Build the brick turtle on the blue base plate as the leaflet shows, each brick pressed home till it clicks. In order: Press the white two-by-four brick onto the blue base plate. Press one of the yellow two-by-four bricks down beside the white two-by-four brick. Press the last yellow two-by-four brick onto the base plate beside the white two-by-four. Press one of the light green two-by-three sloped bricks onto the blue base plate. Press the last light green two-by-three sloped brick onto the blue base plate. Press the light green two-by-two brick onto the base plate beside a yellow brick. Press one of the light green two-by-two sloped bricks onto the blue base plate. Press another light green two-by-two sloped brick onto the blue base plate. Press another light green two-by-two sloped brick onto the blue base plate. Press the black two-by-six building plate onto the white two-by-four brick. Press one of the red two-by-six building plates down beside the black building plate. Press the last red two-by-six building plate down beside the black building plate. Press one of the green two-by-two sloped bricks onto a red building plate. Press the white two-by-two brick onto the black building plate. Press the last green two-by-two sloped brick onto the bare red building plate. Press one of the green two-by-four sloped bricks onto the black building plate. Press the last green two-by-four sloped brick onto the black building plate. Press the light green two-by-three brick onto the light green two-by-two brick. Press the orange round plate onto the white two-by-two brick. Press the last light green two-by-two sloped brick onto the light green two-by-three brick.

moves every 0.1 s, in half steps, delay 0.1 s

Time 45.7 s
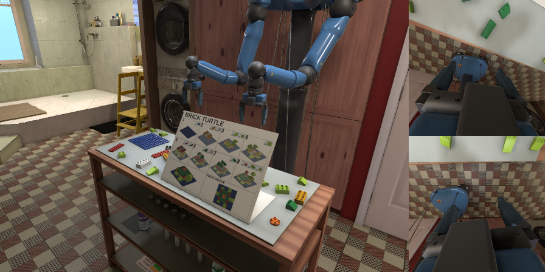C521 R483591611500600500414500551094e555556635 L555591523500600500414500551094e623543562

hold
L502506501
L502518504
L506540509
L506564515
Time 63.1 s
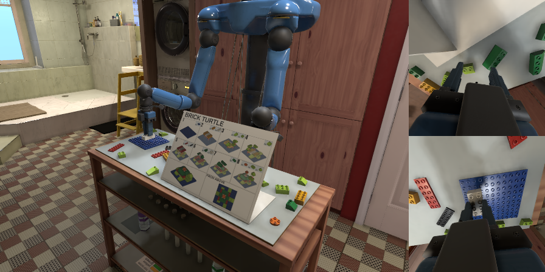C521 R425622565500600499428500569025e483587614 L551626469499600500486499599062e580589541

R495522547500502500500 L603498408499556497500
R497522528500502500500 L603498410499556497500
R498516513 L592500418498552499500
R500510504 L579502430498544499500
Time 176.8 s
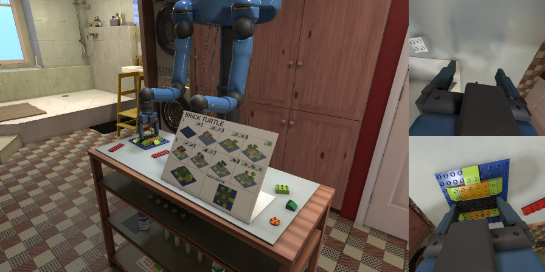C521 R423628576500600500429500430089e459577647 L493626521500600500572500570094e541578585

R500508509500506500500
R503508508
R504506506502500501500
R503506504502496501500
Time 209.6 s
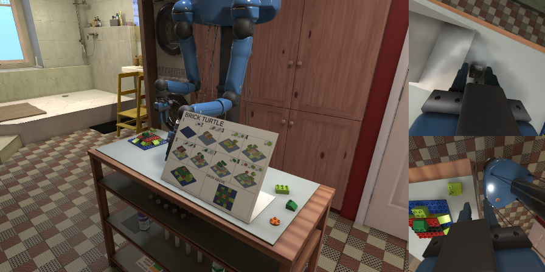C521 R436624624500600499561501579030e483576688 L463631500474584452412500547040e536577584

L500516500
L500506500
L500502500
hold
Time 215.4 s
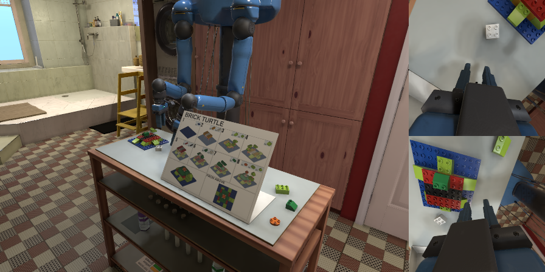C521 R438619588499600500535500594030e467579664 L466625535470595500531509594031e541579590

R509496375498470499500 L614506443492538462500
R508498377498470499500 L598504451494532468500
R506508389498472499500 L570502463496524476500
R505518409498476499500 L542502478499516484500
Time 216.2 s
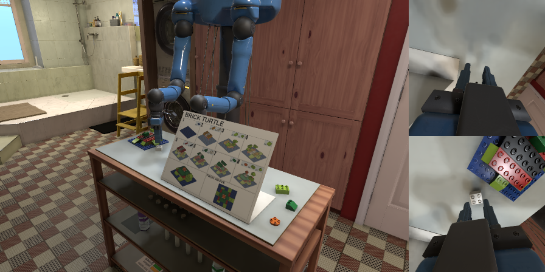C521 R441626549501600500502500600030e459569627 L493626521500600500561500580031e541578585

R499512502
hold
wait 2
R499500502
hold
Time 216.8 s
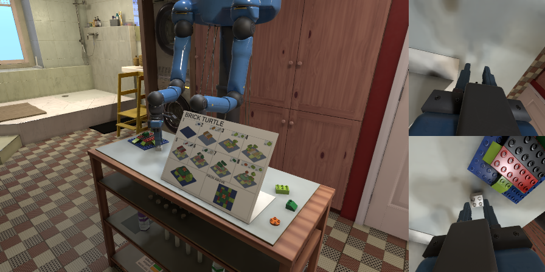C521 R441628549501600499502501600030e459569627 L493626521500600500561500580031e541578585

hold
hold
R500506500
R500512500
R500514500
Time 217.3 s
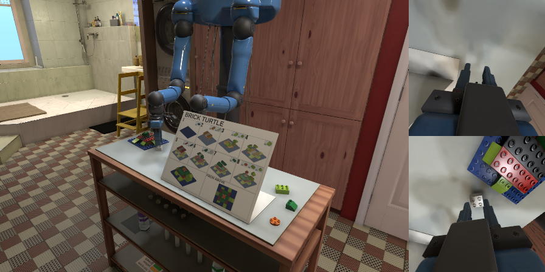C521 R441628549501600499502501600030e459569627 L493626521500600500561500580031e541578585

R500516500
R500514500
R500508500
hold
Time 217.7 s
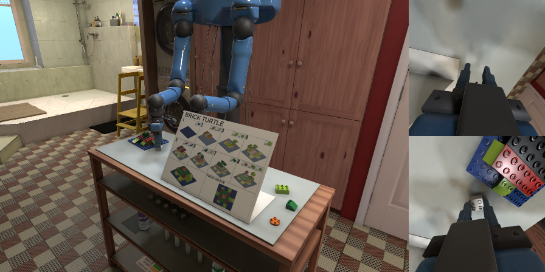C521 R441632549501600500502500600030e459569627 L493626521500600500561500580031e541578585

hold
R500500500500500500483
hold
hold
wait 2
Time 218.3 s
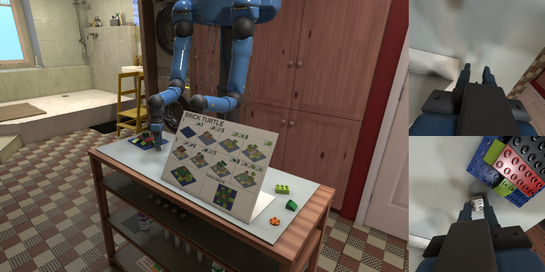C521 R441632549500600499502501600030e459569627 L493626521500600500561500580031e541578585

hold
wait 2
R500494500
R500486500
R500472500
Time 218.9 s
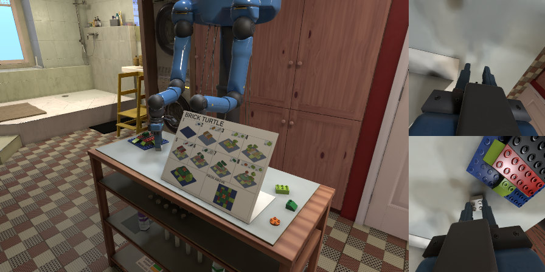C521 R441632549500600499502501600025e459569627 L493626521500600500561500580031e541578585

R499458502
R495450511500508500500
R487446522502518501500
R473450540502532501500
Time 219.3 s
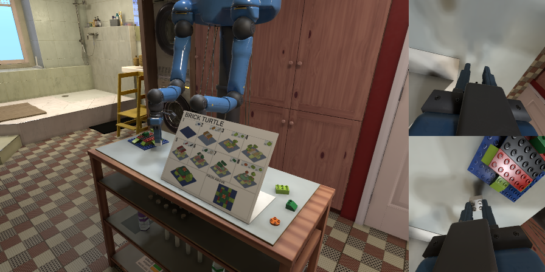C521 R440623549500600499505501600025e459569628 L493626521500600500561500580031e541578585

R462456555500546500500
R453472568500558500500
R450488573500562500500
R454502569500558500500
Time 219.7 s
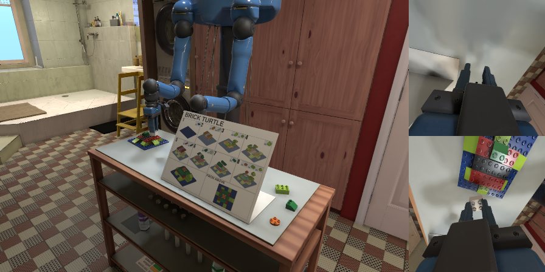C521 R433614561500600499537501593025e458573635 L493626521500600500561500580031e541578585

R460508558502550501500
R471510541502536501500
R484510523500520500500
R493508510500508500500
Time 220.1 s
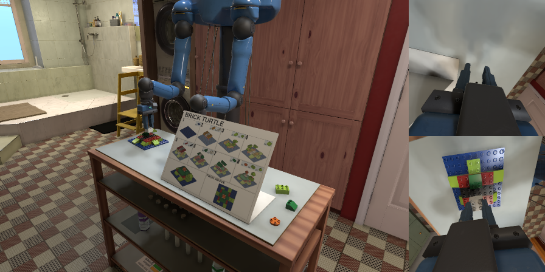C521 R424615574500600499569501573025e457576644 L493626522500600500561500580031e541578585

R498506504
hold
hold
hold
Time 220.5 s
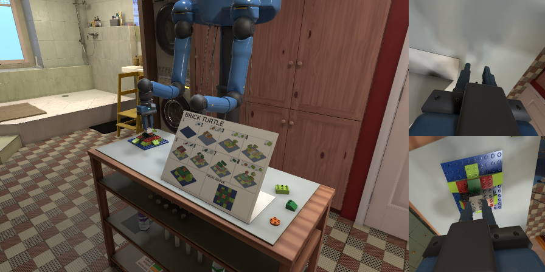C521 R423617575500600499571500570025e457576645 L493626521500600500561500580031e541578585

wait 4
R500508500500502500500
R499518502
R499524502
R499526502
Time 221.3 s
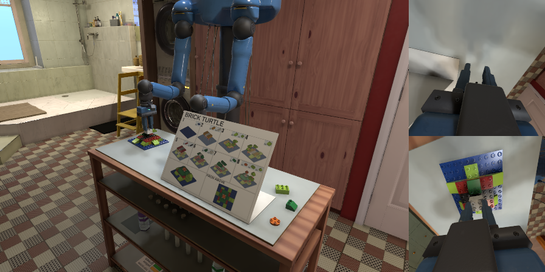C521 R423619575500600500572500570025e458576645 L493626521500600500561500580031e541578585

R499520502
R497510501
R499506502
R500506500
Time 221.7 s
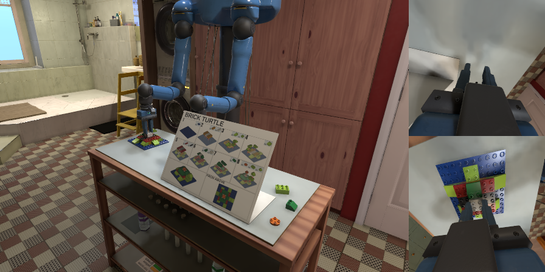C521 R423623575500600500572500570025e458576646 L493626521500600500561500580031e541578585

R501512503
R501522503
R502530505
R502536505
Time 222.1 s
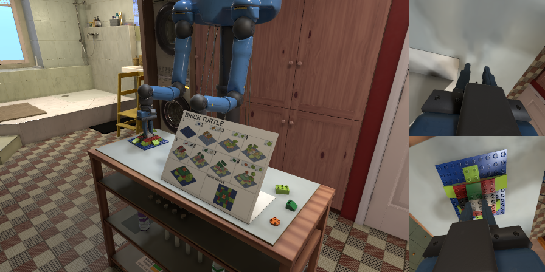C521 R422624575500600499572501570025e458576647 L493626522500600500561501580031e541578585

hold
R502538505
hold
hold
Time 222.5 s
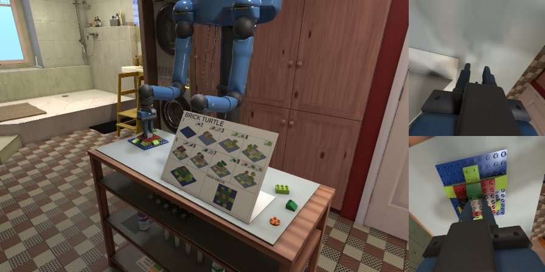C521 R422624575499600498572502570025e458576646 L493626522499600499561501580031e541578585

R501520503
R501504503503500499510
R502502501
hold
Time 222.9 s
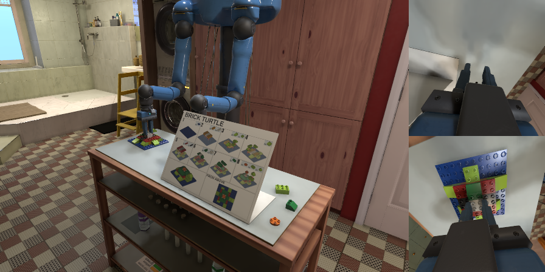C521 R422624575499600499572501570025e458576647 L493626522500600500561501580031e541578585

hold
R501502503
hold
R500498500
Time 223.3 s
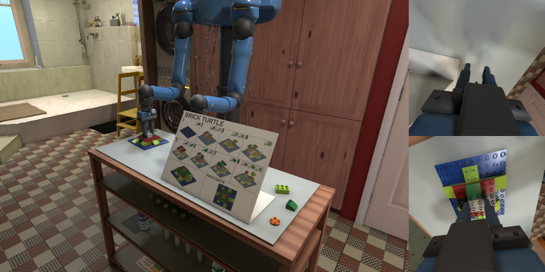C521 R423624575499600500572501570035e458576647 L493626522500600500561500580031e541578585

R499490502
R497482505500494500500
R493478523500478500500
R486478547500458500528
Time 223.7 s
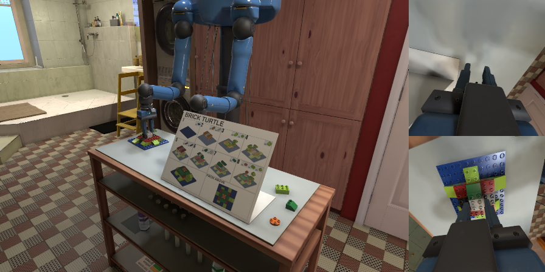C521 R422622576500600500571501571035e458576647 L493626521500600500561500580031e541578585

R476486571500434500500
R469494589500416500500
R466502595500410500500
R466506595500410500500
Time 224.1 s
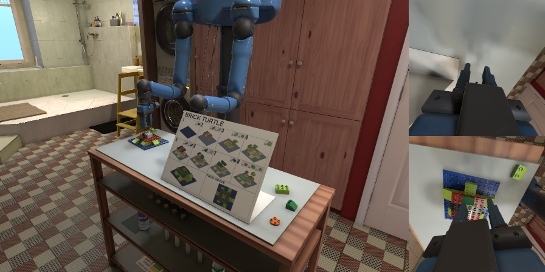C521 R417619590500600499531501595054e461578656 L493626521500600500561500580031e541578585

R466506595502412501500
R468506596502410501500
R469508594502410501500
R467508593502412501500
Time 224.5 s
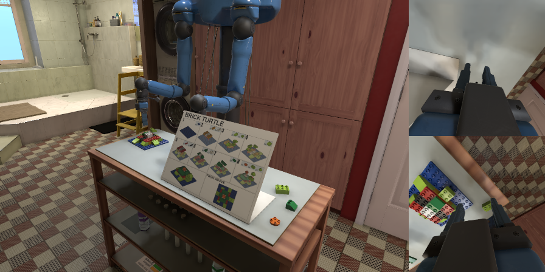C521 R411620609500600499472501596063e466579666 L493626522500600500561500580031e541578585

R466506590502414501500
R469506589502416501500
R468506587502418501500
R474506570502434501500
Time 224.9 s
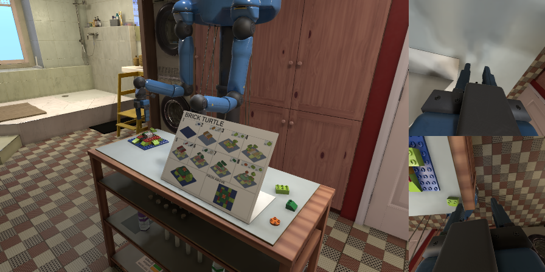C521 R403622631501600499415501552063e471579669 L493626521500600500561500580031e541578585

R483504547502456501500
R489502526502476501500
hold
hold
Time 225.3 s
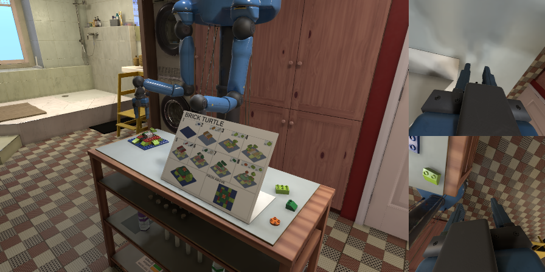C521 R399623642501600500402501518063e472579669 L493626522500600500561500580031e541578585

hold
R500500500 B500503500
B500512500
B500524500
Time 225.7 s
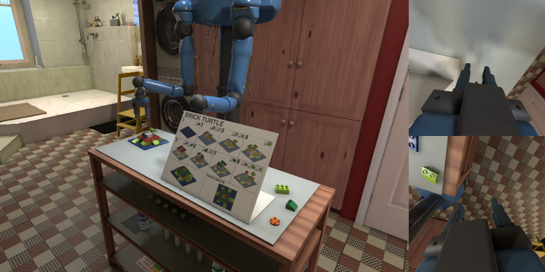C521 R399623642501600500402501518063e472579669 L493626521500600500561500580031e541578585

B501536500
B501545500
B501551500
B501554501
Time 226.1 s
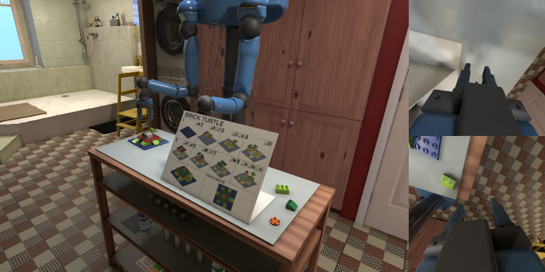C521 R409623633501600500402501518063e483579660 L503626512500600499561500580031e551578575

B501554501
B501551500
B501545499
B500537500
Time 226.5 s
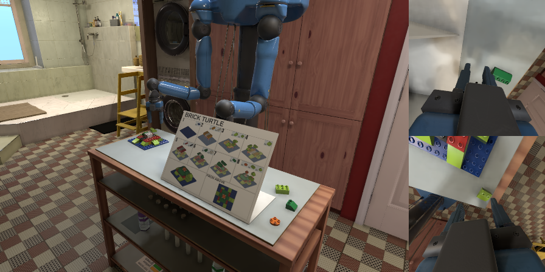C521 R426623618501600500402501518063e501579644 L520626497500600500560500580031e569578559

B500528501
B500517500
hold
hold
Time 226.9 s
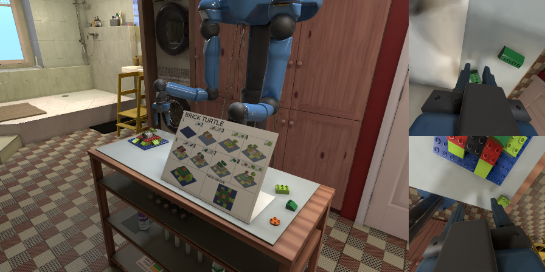C521 R438622607500600501402500518063e511579635 L532626486499600500560500580031e579578550

hold
hold
hold
hold
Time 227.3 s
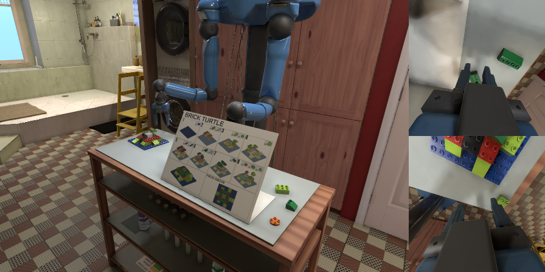C521 R437623609501600500402501518063e510579635 L530626488500600499561500580031e579578551

L514500489 B500500500
L523500480
L543498463
L563498445
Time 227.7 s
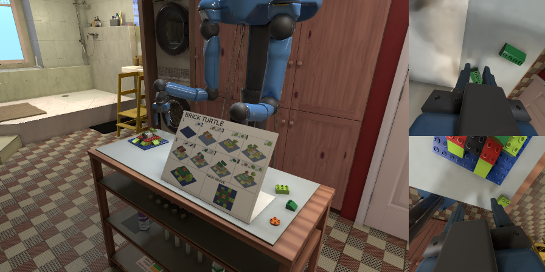C521 R438623608501600500402501518063e510579635 L534626485500600500561500580031e579578550

L583500428
L595502418
L600502416
L598500415
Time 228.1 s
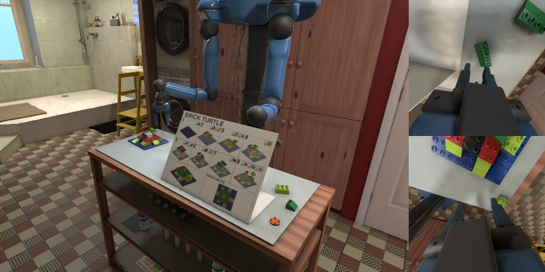C521 R437623609501600500402501518063e510579635 L550626470499600500561500580031e581577544

L596498416
L589498415
L568498409
L543496401
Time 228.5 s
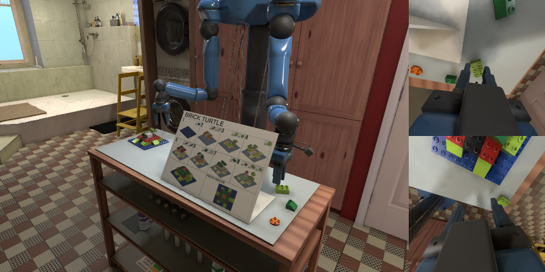C521 R437623608501600500402501518063e510579635 L572626452499600500561500580031e584573531

L514498404
L493500416
L483504440498502499500
L484506465
